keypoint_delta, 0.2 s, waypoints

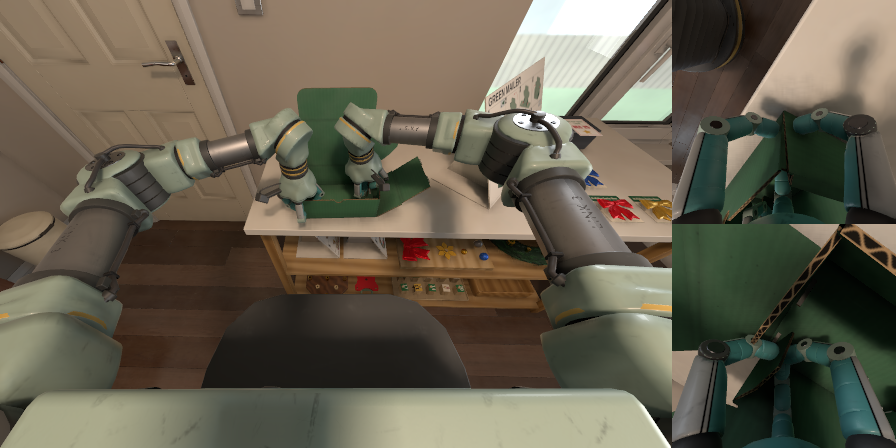R 91 463 502, 20 95 25, -98 20 1, 1, tips 0 -15 132, 4 2 130, -6 1 130. L -92 468 409, 0 100 5, -91 -3 42, 20, tips 0 20 132, 11 -8 130, -17 -12 132. Base. Head 0 52. Camera 490, 0 79 62, 100 0 0

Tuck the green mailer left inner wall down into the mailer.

R500510499496502498505501497t500515491i485492486m519492485 L497500499515501491483500507t500489494i492508492m514510490 B500500500 E500500
